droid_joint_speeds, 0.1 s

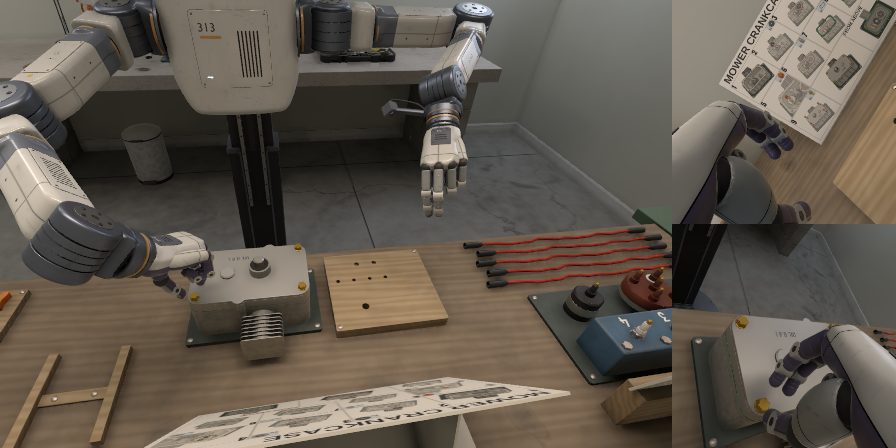R joints 77 19 -83 55 117 -96 -104, 563 -87 144, -4 3 -100, -77 64 5, 19, tips 15 30 125, 24 64 125, 6 64 125, -10 40 66, -21 40 60. L joints 88 93 -99 127 51 -34 24, 490 360 218, 32 10 -94, -86 44 -25, 50, tips 15 -15 124, 24 -79 126, 6 -79 125, -10 -40 66, -21 -39 60. Torso joints 784. Base. Camera 991 80 604, -76 14 -63, 16 99 3

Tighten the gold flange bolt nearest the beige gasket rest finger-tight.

[-0.14, -0.06, -0.01, -0.15, -0.09, 0.07, -0.15, 0.80, 0.000, 0.000, 0.000, 0.000, 0.000, 0.000, 0.000, 0.000, 0.000, 0.000, 0.000, 0.000, 0.000, 0.000, 0.000, 0.00, -0.01, 0.00, 0.00, -0.01, -0.01, 0.01, 0.48, 0.000, 0.000, 0.000, 0.000, 0.000, 0.000, 0.000, 0.000, 0.000, 0.000, 0.000, 0.000, 0.000, 0.000, 0.000, 0.000, 0.000, 0.000, 0.00]
